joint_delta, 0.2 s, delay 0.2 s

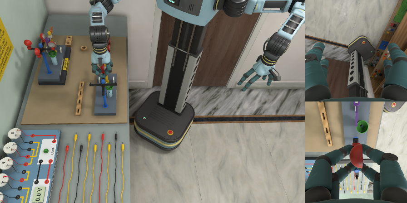R joints 56 29 -53 83 -122 100 94, 538 -165 247, 3 4 -100, -59 81 1, 8, tips 18 -12 130, 19 13 131, -19 5 130, -19 -5 130. L joints 74 124 -79 131 -85 82 -33, 251 470 324, 0 0 -100, 77 -64 0, 112, tips 19 66 131, 19 -66 131, -19 -66 131, -19 66 131. Torso joints 904. Base. Camera 1180 408 1139, -56 -26 -79, -51 85 8

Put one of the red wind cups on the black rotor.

R496500498495499494495492t500513494i500478488m500481489r500519489 B500500500
